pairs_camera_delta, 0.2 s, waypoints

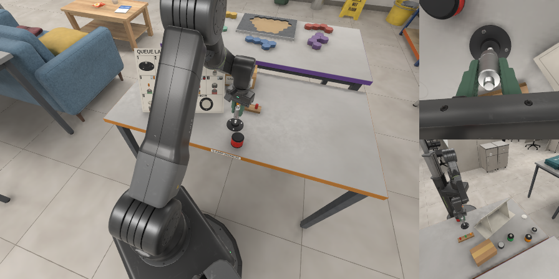R 125 -126 875, 0 58 81, -82 -46 33, 26. Base. Head -37 54. Camera 734, 0 -59 -81

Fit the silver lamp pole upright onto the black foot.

position x=+0 y=+14 z=+26 rotation rx=+0.0 ry=+0.0 rz=+0.0 grip=-25
